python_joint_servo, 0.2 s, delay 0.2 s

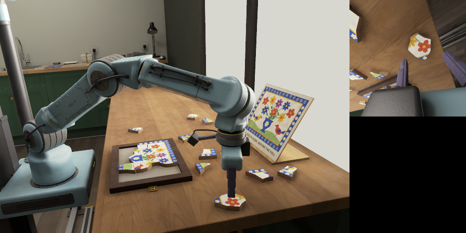R joints 41 53 7 52 -32 90 -40, 586 -413 62, 0 0 -100, -36 -93 0, 67. Torso joints 374. Base. Camera 358 -933 397, 18 94 -30, 98 -20 -5
arm.servo_j([0.719, 0.921, 0.130, 0.915, -0.567, 1.563, -0.701])
arm.gripper.move(0.067)
torso.move(0.374)
base.move(0.000, 0.000, 0.000)

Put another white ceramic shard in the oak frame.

arm.servo_j([0.721, 0.936, 0.132, 0.957, -0.543, 1.490, -0.659])
arm.gripper.move(0.060)
